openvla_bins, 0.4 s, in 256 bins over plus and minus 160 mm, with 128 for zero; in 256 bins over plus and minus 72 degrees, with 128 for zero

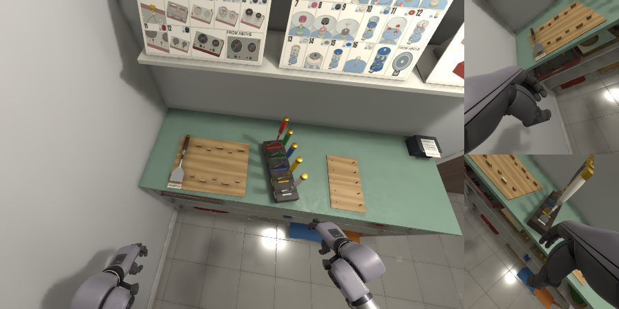R 331 333 703, 2 61 79, -14 -78 61, 72, tips 15 4 124, 24 90 125, 5 90 125, -11 40 66, -27 38 59. L -339 399 672, 3 62 79, 7 78 -62, 26, tips 15 -26 124, 22 -68 126, 5 -68 126, -11 -40 66, -27 -38 59. Base. Camera 993, 0 -44 -90

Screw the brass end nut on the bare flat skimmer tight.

done
